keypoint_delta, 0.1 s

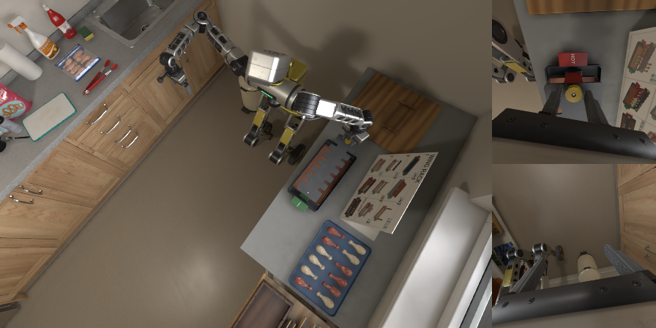R -468 1103 856, 0 100 0, -78 0 63, 110. L 409 1113 491, 1 100 0, 57 -1 -82, 40. Base. Camera 1281, -9 94 32, 100 9 0

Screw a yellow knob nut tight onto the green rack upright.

R500500500 L502485501501500502498500500
